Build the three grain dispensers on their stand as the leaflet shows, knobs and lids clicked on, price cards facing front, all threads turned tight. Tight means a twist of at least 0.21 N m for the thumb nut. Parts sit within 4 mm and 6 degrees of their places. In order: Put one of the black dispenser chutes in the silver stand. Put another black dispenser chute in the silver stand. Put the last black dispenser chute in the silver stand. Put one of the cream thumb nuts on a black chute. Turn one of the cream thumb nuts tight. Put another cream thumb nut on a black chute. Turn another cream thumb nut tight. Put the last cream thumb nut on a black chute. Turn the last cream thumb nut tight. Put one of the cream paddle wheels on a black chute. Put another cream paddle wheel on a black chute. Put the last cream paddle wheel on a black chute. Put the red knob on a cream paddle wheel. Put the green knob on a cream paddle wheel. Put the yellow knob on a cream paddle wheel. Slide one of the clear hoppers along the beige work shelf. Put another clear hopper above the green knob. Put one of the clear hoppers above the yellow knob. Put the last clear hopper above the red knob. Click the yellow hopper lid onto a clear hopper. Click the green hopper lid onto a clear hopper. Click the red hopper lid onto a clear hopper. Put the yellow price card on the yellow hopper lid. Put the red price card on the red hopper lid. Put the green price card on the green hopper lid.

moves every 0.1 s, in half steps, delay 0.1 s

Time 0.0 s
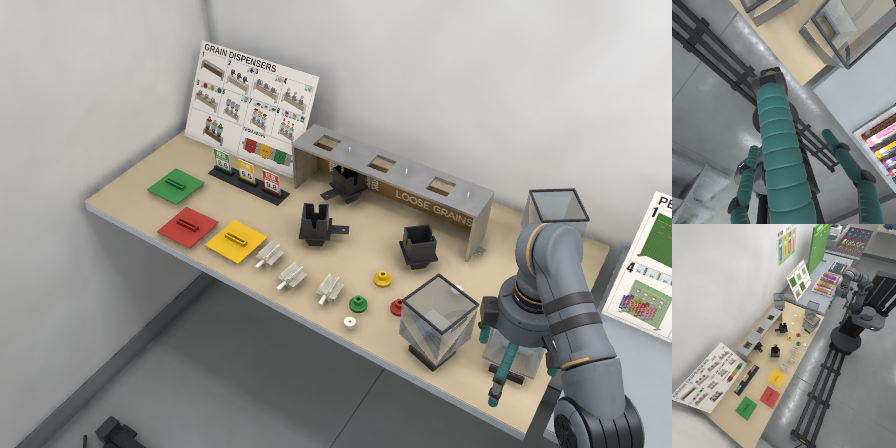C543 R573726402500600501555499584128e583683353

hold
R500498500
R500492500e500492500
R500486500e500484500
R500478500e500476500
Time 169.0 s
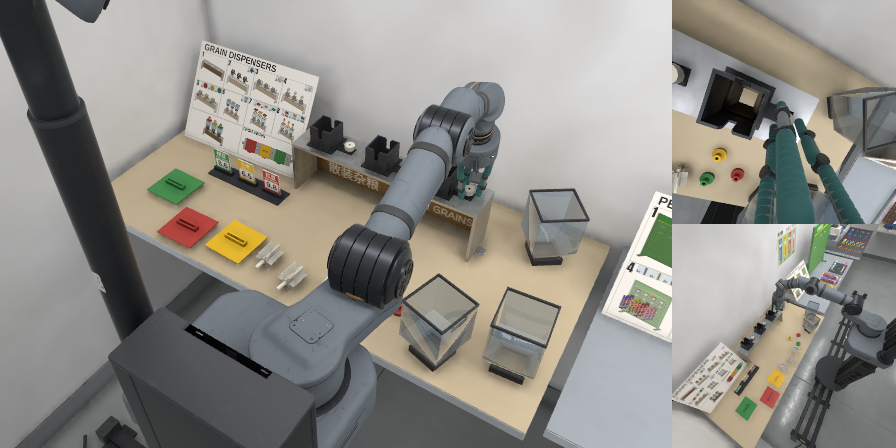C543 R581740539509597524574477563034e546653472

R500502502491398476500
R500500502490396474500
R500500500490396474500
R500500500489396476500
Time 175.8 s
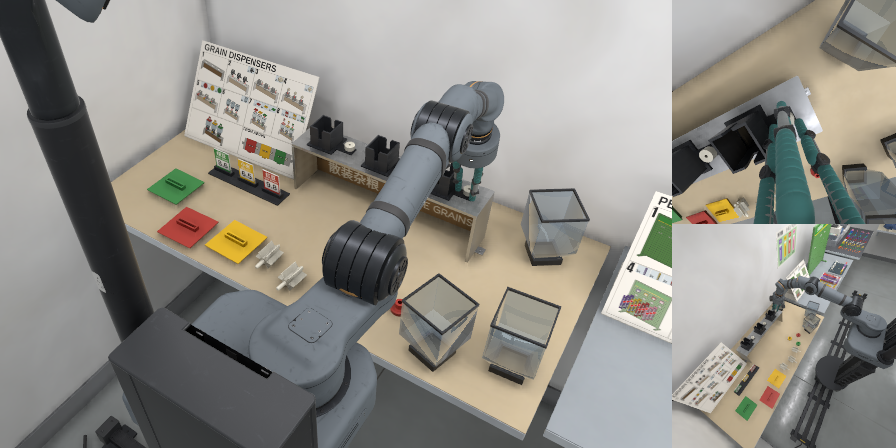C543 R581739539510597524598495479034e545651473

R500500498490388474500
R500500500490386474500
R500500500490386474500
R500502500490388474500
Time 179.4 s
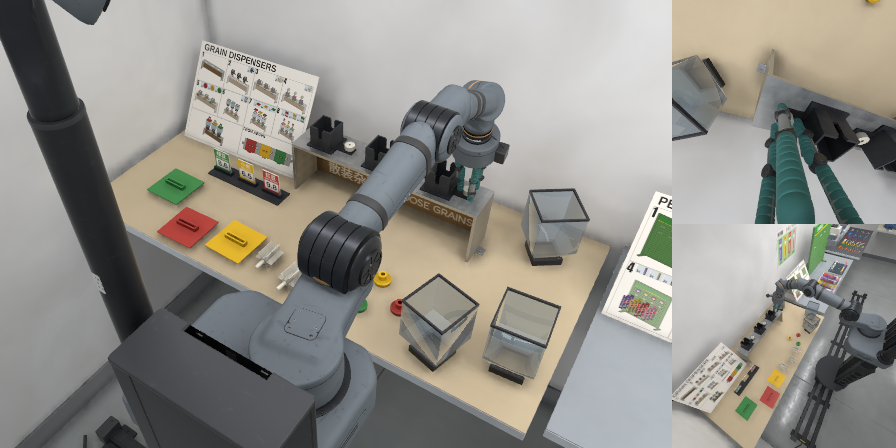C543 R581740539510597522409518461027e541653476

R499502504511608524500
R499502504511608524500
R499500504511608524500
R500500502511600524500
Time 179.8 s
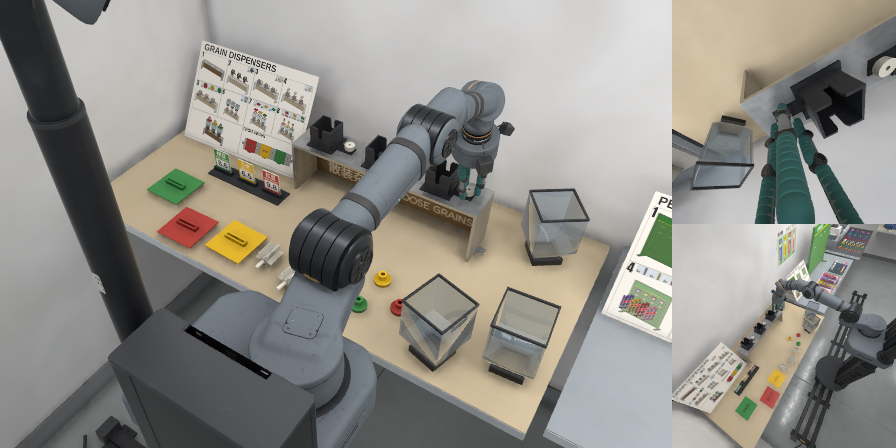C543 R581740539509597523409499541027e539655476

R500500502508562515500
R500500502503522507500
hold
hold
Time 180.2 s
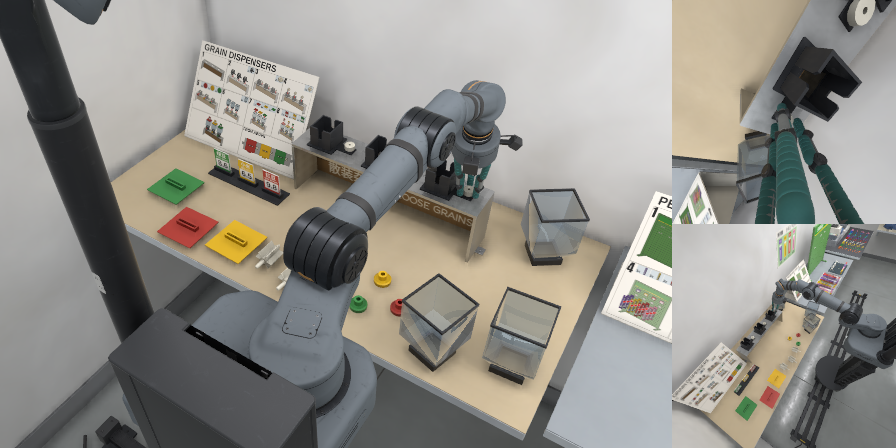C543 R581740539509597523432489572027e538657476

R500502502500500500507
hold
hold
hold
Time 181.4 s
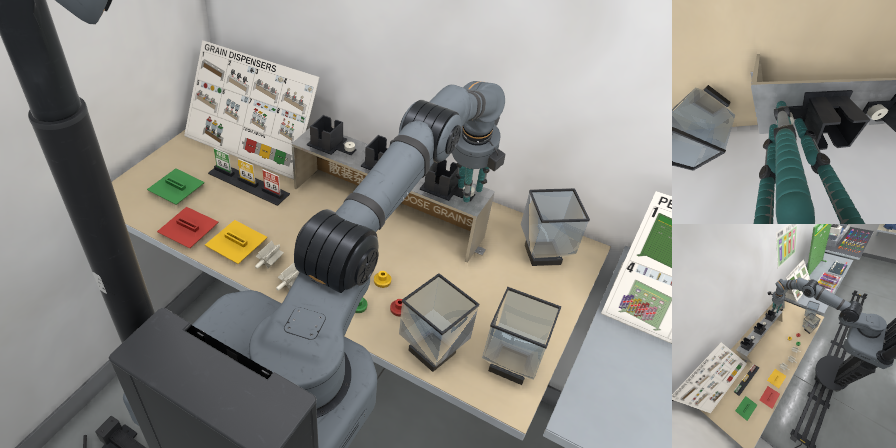C543 R580740539510597523408518465034e540652476

R502502500490392474500
R500500500489392476500
R500498500489392476500
R500500500491392476500
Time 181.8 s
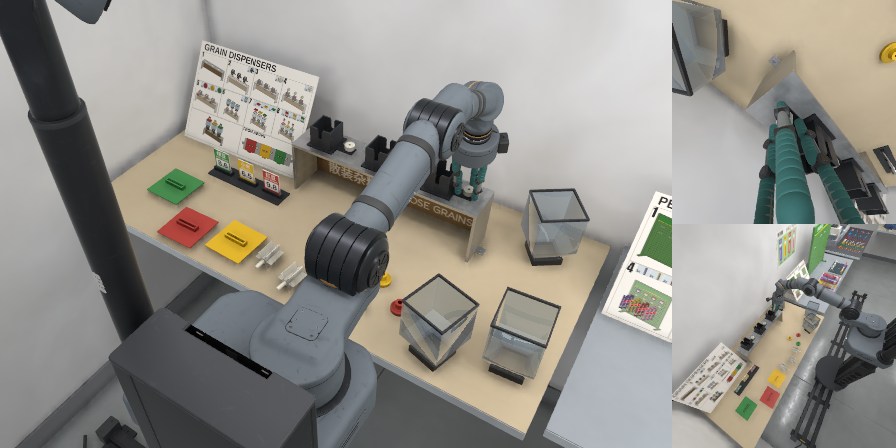C543 R580740539510597523458525413034e542652475

R500502500492392474500
R502500500492394474500
R500498500489394476500
R500500500489392476500
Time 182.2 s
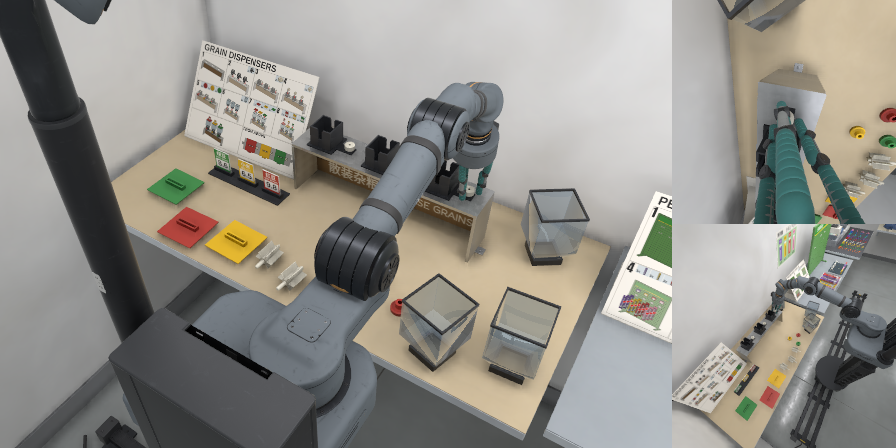C543 R581740539510597524539518410034e543651474

R500502500489392476500
R500500500490392474500
R500500500490392474500
R500500498491392476500
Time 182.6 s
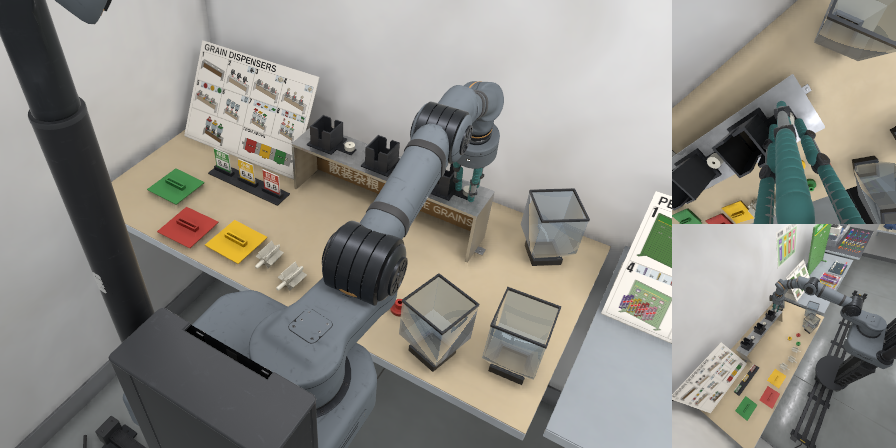C543 R581740539510597523595498468034e544652473

R500500498491392476500
R500500500490394474500
R500500500490392474500
R498500502489392476500
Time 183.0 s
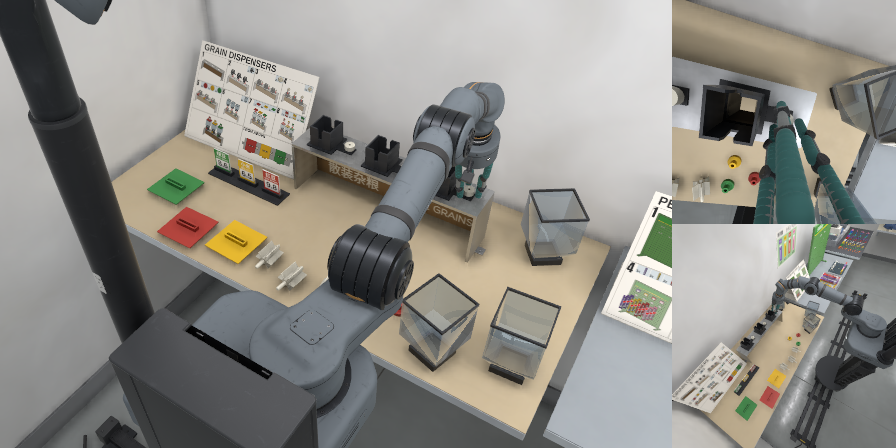C543 R581740539510597524586480548034e546653472

R500500500489394476500
R502500500490394474500
R500500498490392474500
R498500500492392474500
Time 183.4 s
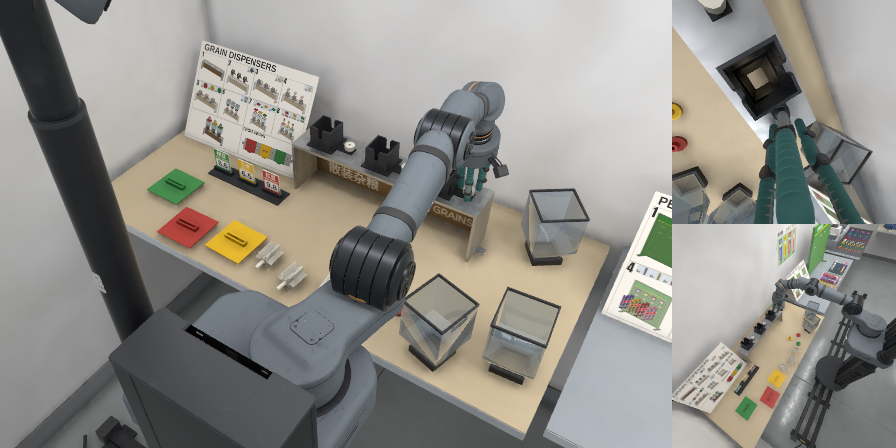C543 R581740539510597523519475595034e546655472

R500500500491400476491
R502500500494438485500
R500500502497478495500
hold
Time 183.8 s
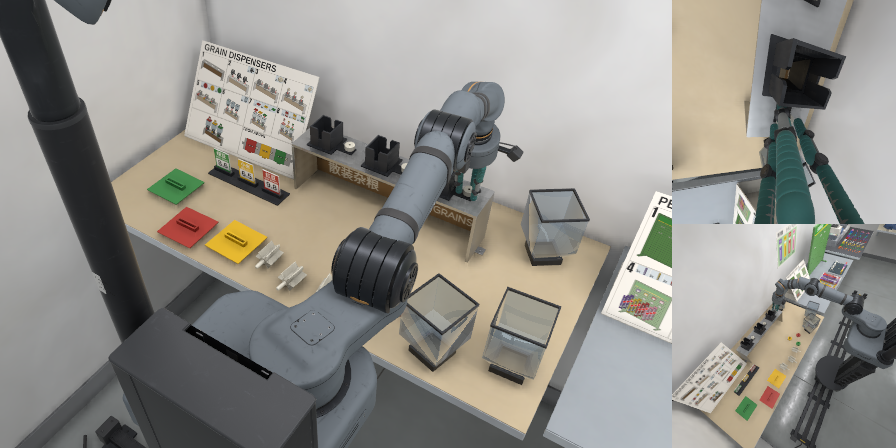C543 R581740539510597523460482590028e546655471

R498500502502508502500
R498500502506546511500
R498500502509588520500
R498500502511606524500
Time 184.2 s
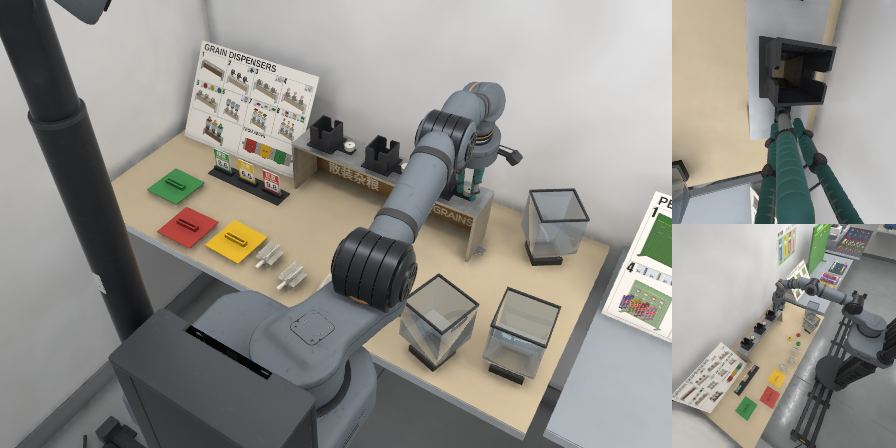C543 R581740539509597523483478596027e546655471

R497500504510608526500
R498500502510608528500
R500500502510608526500e500502498
R500498502510608526500
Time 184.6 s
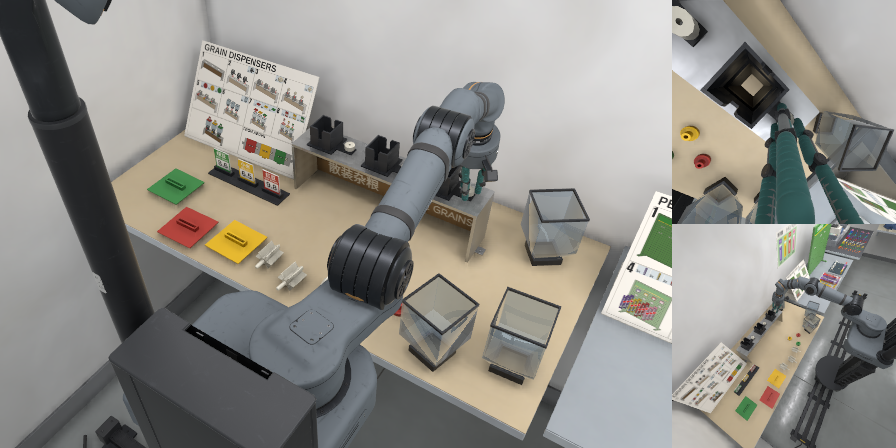C543 R581740539510597523562476574027e546654472

R500498502512608526500
R500498502512608526500
R500498502512608526500
R500500502510608526500
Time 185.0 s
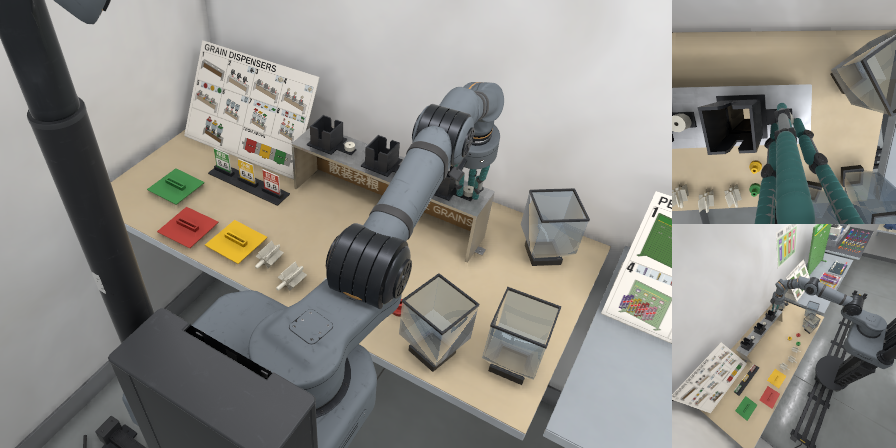C543 R581740539510597523599489502028e545653472

R500502502510608526500
R499502504510608526500
R499502504510610526500
R499502504511608524500
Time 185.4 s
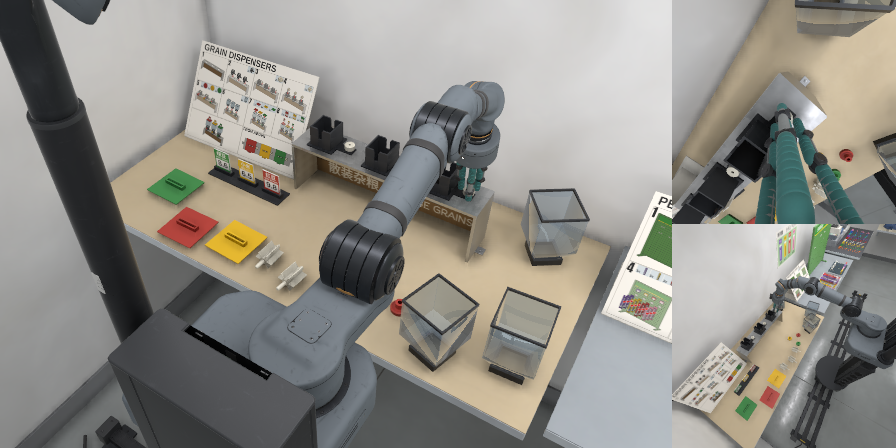C543 R581740539510597523569510428027e544652473

R499502504513608524500
R500502502512608526500
R502502502510606526500
R500504502510608526500
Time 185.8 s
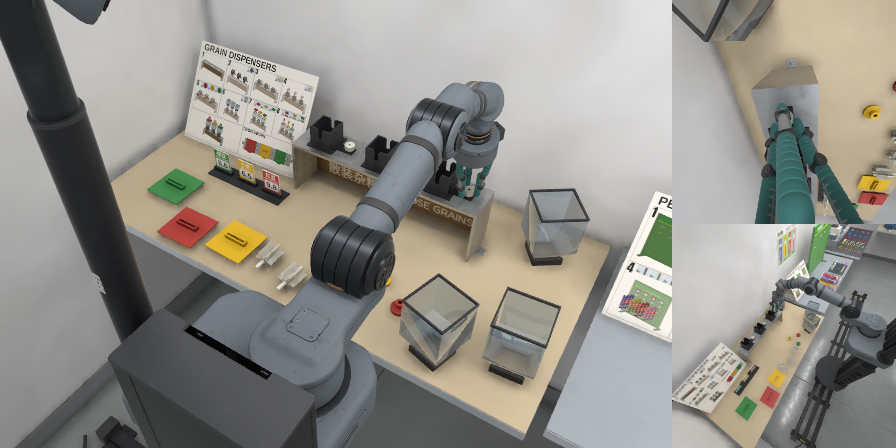C543 R581740539510597523492524403027e543651474

R500504502511610524500
R500504500510610526500
R500504502510608526500
R498506502510608526500
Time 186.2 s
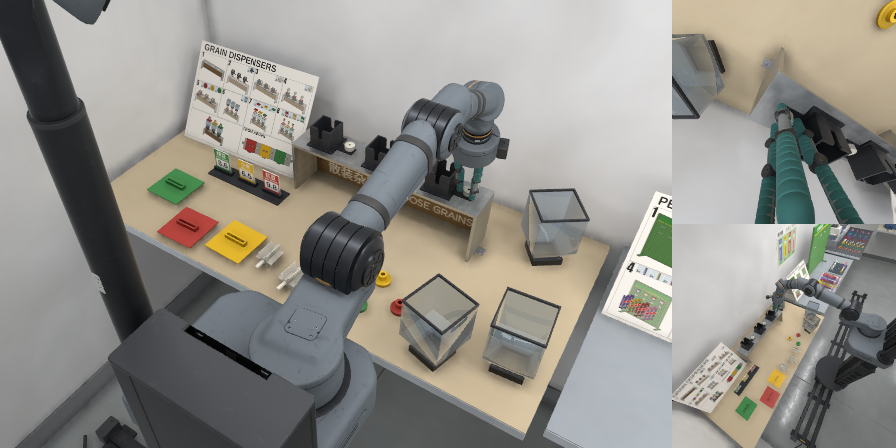C543 R581739539510597523420522444027e541652475

R498506502510608526500
R498506502510608526500
R498504502510608526500
R498504502510606526500
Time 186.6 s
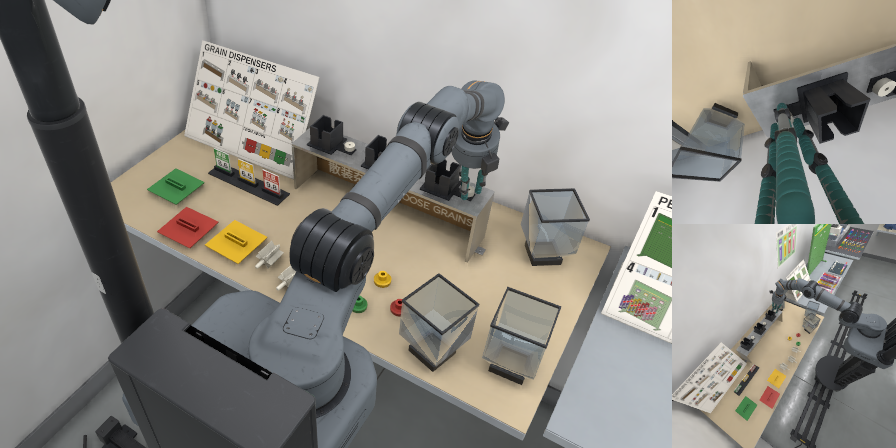C543 R581740539510597523403505522028e539654476

R498504502510600526500
R498502500506562515500
R498502500501522506500
hold
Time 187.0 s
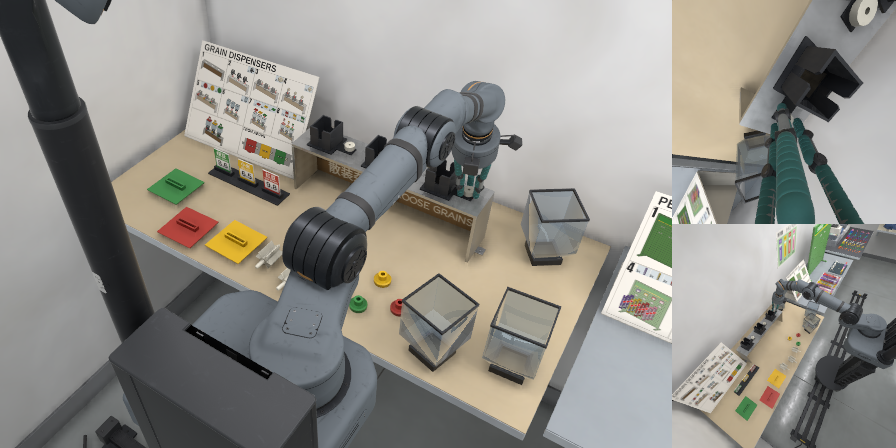C543 R581740539510597523432490572027e538657476

hold
R498502500500498500507
hold
R498502502
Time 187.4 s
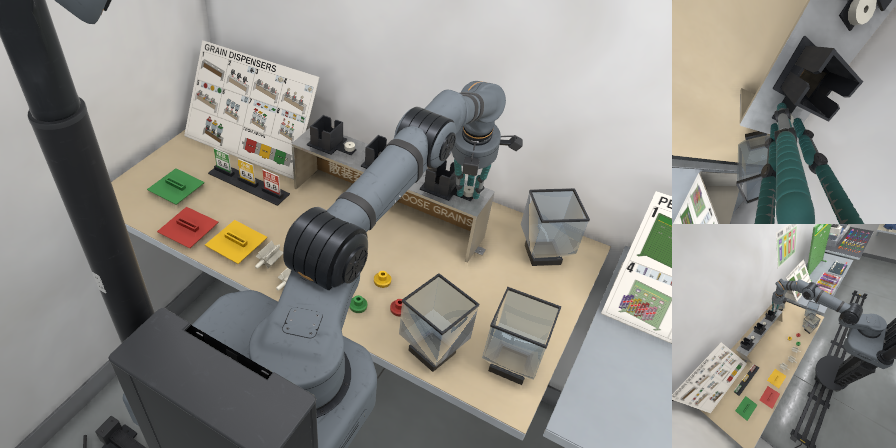C543 R581740539509597523432489572031e538657476

hold
R502500498500492498500
R502500498496454489500
R500498500491414478500
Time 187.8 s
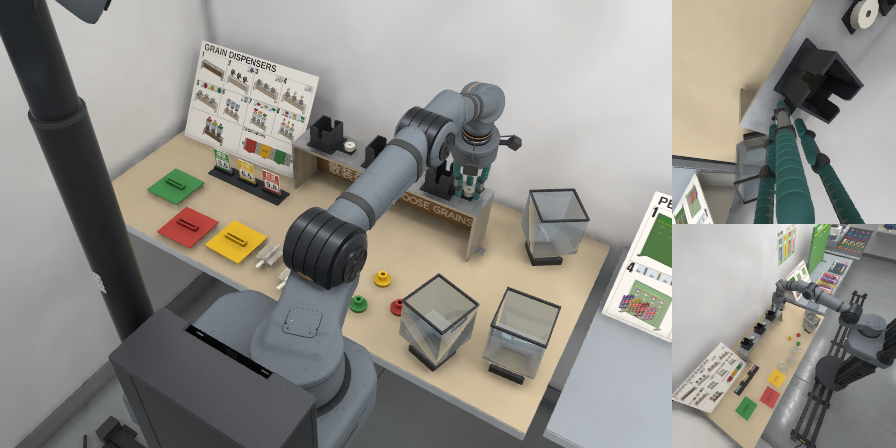C543 R580740539509597523426491567034e538657476

R502500500492396474500
R502500500491392476500
R500500500490392474500
R500500500490392474500
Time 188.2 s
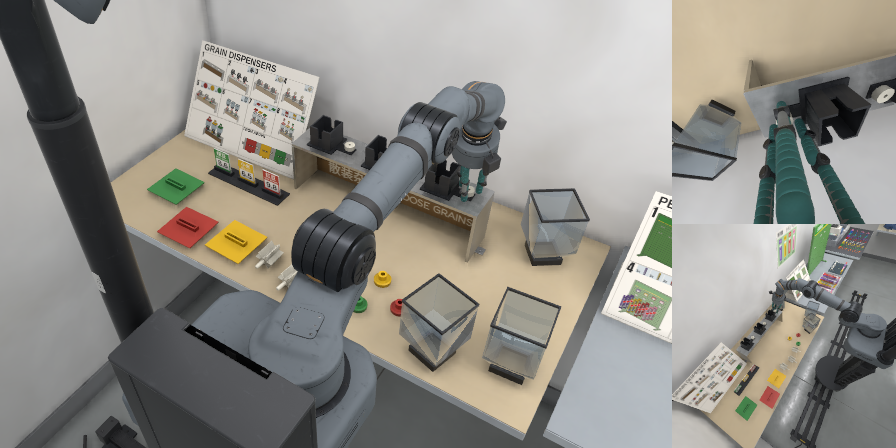C543 R581740539509597523401511496034e540654476

R498500500490392474500
R502500500492392474500
R500500500491392476500
R500500500489392476500
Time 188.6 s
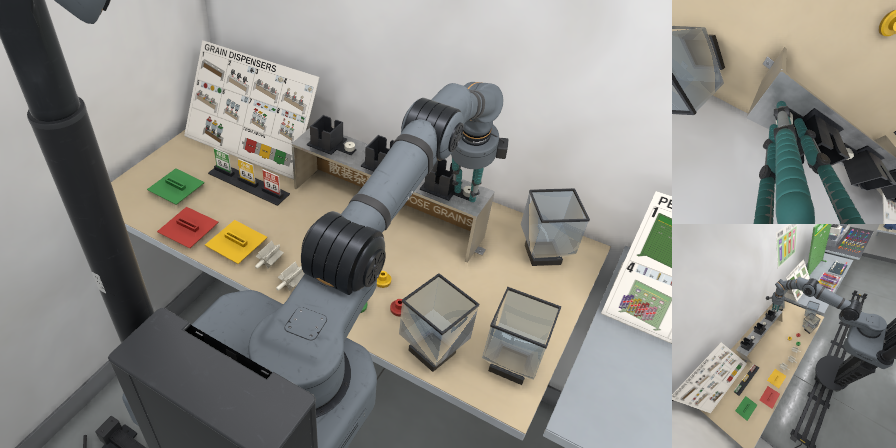C543 R581740539510597523440525424034e541652475

R500500500489392476500
R500500500489392476500
R500500500492392474500
R500500500492392474500
